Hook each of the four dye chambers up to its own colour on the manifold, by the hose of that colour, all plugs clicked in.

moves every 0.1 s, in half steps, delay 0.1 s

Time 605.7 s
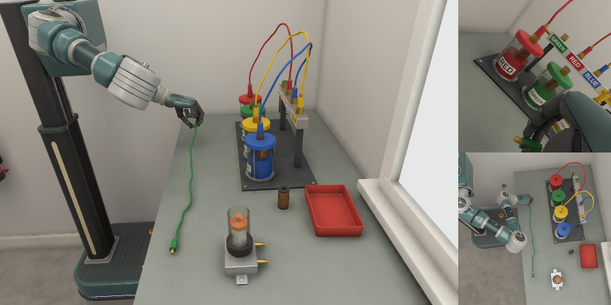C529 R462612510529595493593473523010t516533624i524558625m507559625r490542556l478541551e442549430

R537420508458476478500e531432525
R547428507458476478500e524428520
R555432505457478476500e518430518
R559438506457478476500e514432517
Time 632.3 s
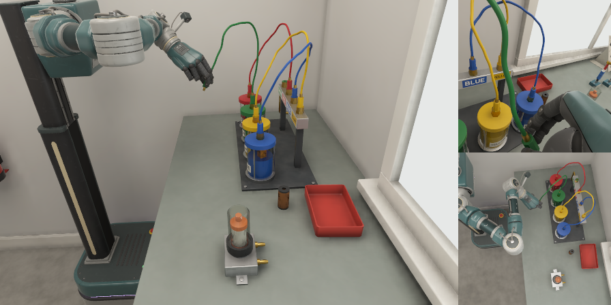C529 R478568492538591517559490420010t516534624i524559625m507559625r490543556l478542551e439524421

R529444588515502485500e541458568
R553456573513502485500
R580468557515502485500
R596486537514502483500
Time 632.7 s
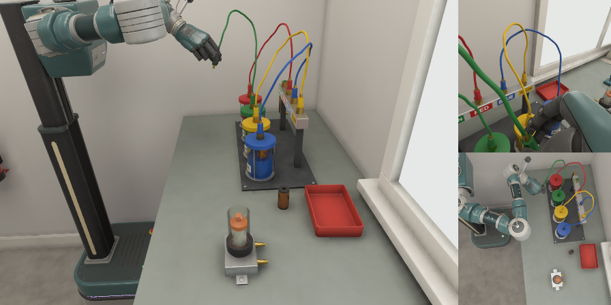C529 R487557510548584525557492418010t516534624i524559625m507559625r490543556l478542551e449516436

R605496524514500483500
R606500520514500483500
R608502520514502483500
R608506518514502483500e512522525
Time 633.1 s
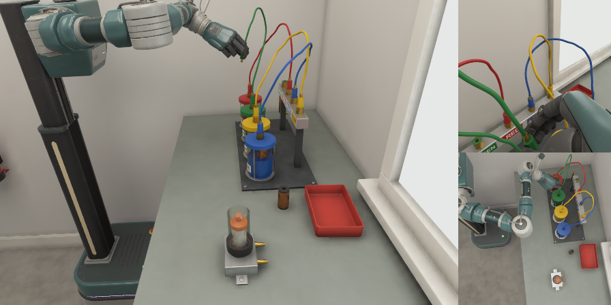C529 R511555516558574533555494416010t516534624i524559625m507559625r490543556l478542551e452520441

R606514518514502483500e513522527
R602530514514502483500e513536527
R595552509514502483500
R579576504514502481500
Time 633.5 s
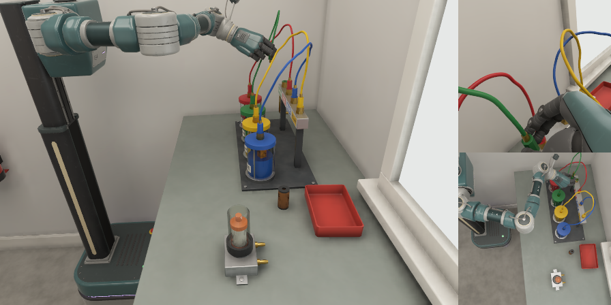C529 R535560520567563540553497415010t516534624i524559625m507559625r490543556l478542551e455526447

R558586500512502483500e498596522
R528560497507502489500e493576511
R506526497
hold
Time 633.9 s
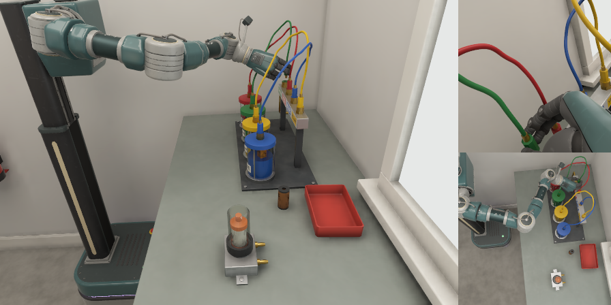C529 R546573521573553543551499414010t516534624i524559625m507559625r490543556l478542551e455541452

hold
hold
hold
R498500500
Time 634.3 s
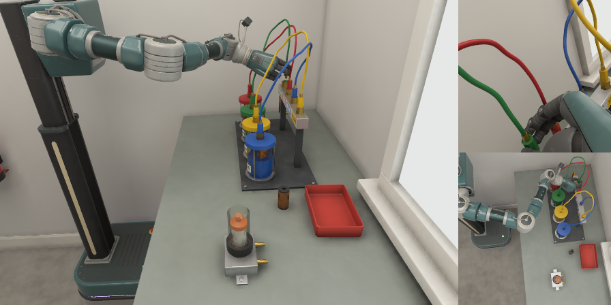C529 R545573521573553543551499414010t516534624i524559625m507559625r490543556l478542551e455542452

hold
R498500500
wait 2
R500502524e504516524
R500506544498500502500e506528542
R501514550
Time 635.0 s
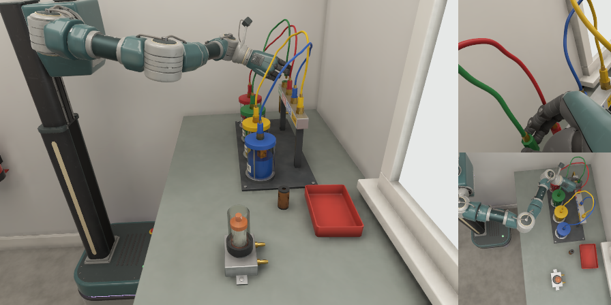C529 R546573522573553543551499414010t516534624i524559625m507559625r490543556l478542551e455543453

R500518542498500500500
R498514524498500500500
R497510508
R498510500
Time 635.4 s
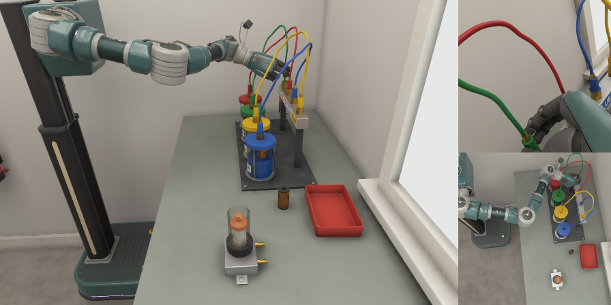C529 R546577530572555542551498414010t516534624i524559625m507559625r490543556l478542551e456547461

R498510502
R496508502
R496508502
R496512502
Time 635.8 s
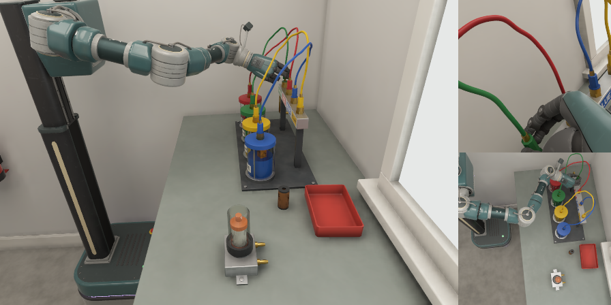C529 R546579530572555542551498414010t516534624i524559625m507559625r490543556l478542551e456548462

R496516504
R496518504e495524507
Re495526507
R498510502
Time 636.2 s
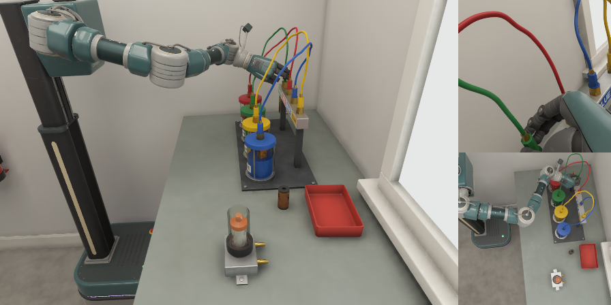C529 R546579530573554542551497414010t517534624i524559625m507559625r490543556l478542551e455550462

R498502502
R498502502
R498502502
hold
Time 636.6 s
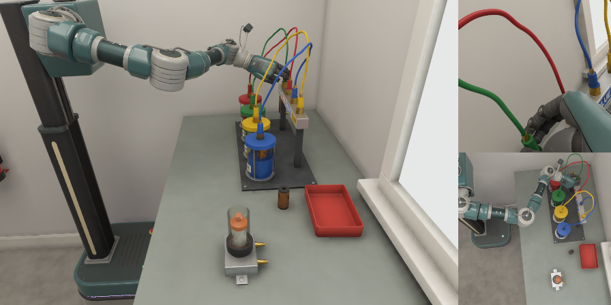C529 R546580530572555542551498414010t517534624i524559625m507559625r490543556l478542551e455551462

hold
R498498502
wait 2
Rt501526490m499487494
Rt500516495i498492498m499492497
Rt500503499i500499499m500499499
Rt500499500i500501500m500501500
Rt500499500i500502500m500502500
Rt500499500i500502500m500502500
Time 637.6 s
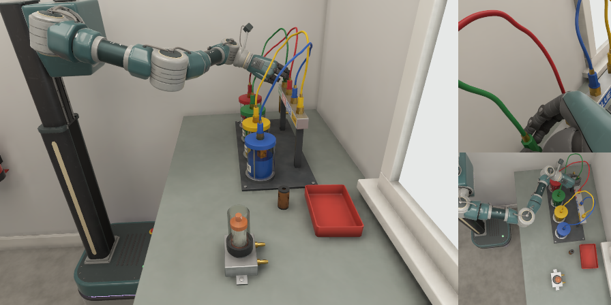C529 R546579530572555542551498414014t516532625i524560626m507560626r490543556l478542551e455551462

Rt500498500i500502500m500502500
Rt500496500i500503500m500504500
Rm500503500
Rt500499500i500502500r500499502l500500502
Rt499500500r500498506l501498505
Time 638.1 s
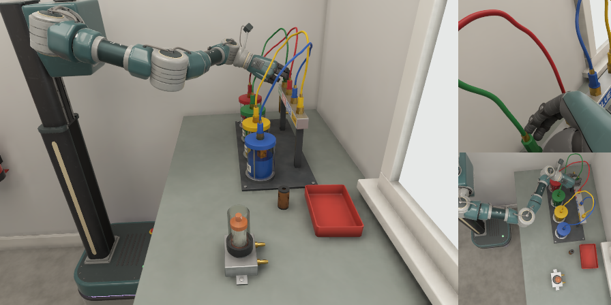C529 R546579530572555542551498414021t516528625i524564626m507565626r490543556l478542551e455551462

R498496502495500507500t499501500r500498504l501497505
R501492506484502526500r500498506l501498505
R505486508478502542500r500499505l500500503
R505486510475500551500l500500503
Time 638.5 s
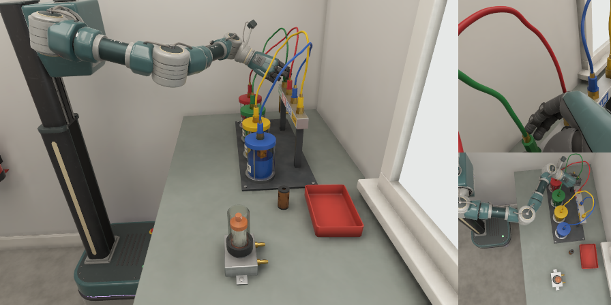C529 R546579530565567537551498414021t515529625i524565626m507565626r490540562l479539557e456549464

R505488510473500551500
R505492508473500551500r500500501
R503494506478500542500r500500501e504446586
R498496504488500521500
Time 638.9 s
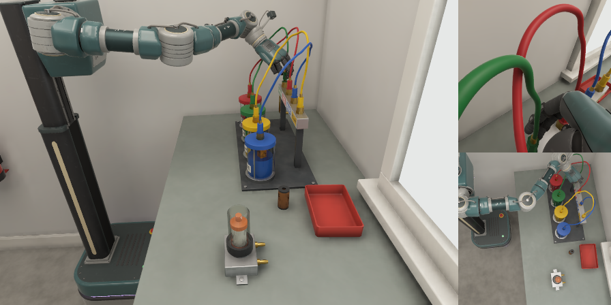C529 R547578531534591521551501414021t515529625i524565626m507565626r490540565l478539559e459539480

hold
hold
R498498500500500500500
hold
